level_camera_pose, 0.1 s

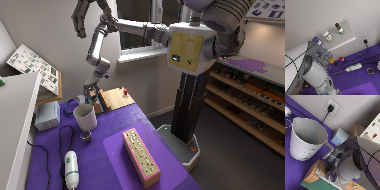R -345 540 750, 0 100 0, -89 0 -46, 20, tips 16 32 134, 26 70 136, 7 68 135, -11 44 69. L -150 81 494, 0 100 0, 74 0 67, 104, tips 9 10 133, 25 -112 135, 6 -113 135, -11 -113 131. Base. Camera 687, -1 58 82, 100 1 0
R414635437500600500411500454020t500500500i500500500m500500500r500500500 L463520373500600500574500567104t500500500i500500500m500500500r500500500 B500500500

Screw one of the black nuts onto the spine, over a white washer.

R414635437500600500410500457005t501512497i499491497m500495498r500500497
